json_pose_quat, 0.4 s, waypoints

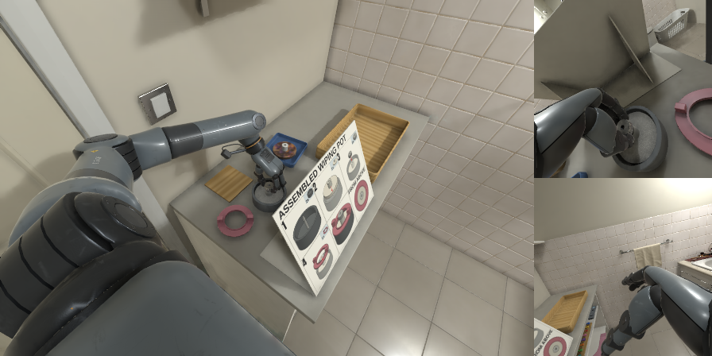R 484 -294 379, 45 65 -61, 88 -44 18, 96, tips 17 -13 122, 29 106 123, 6 107 125, -18 107 121. L 509 349 74, 1 0 -100, -11 99 0, 23, tips 18 -27 123, 25 -68 124, 6 -67 124, -13 -41 58. Base. Head 38 49. Camera 110 48 695, 52 40 -76, 61 -79 0
{"right": {"position": [0.484, -0.294, 0.379], "rotation": [0.159, -0.742, -0.503, -0.414], "gripper": 0.096, "thumb": [0.017, -0.013, 0.122], "index": [0.029, 0.106, 0.123], "middle": [0.006, 0.107, 0.125], "ring": [-0.018, 0.107, 0.121]}, "left": {"position": [0.509, 0.349, 0.074], "rotation": [0.003, -0.053, 0.999, 0.002], "gripper": 0.023, "thumb": [0.018, -0.027, 0.123], "index": [0.025, -0.068, 0.124], "middle": [0.006, -0.067, 0.124], "ring": [-0.013, -0.041, 0.058]}, "base": [0.000, 0.000, 0.000], "head": [0.659, 0.862]}

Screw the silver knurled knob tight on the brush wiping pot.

{"right": {"position": [0.485, -0.295, 0.379], "rotation": [0.160, -0.742, -0.504, -0.413]}, "left": {"position": [0.511, 0.349, 0.074], "rotation": [0.003, 0.357, 0.934, 0.004], "gripper": 0.008, "thumb": [0.018, -0.043, 0.119], "index": [0.024, -0.058, 0.122], "middle": [0.006, -0.058, 0.122], "ring": [-0.013, -0.041, 0.057]}}
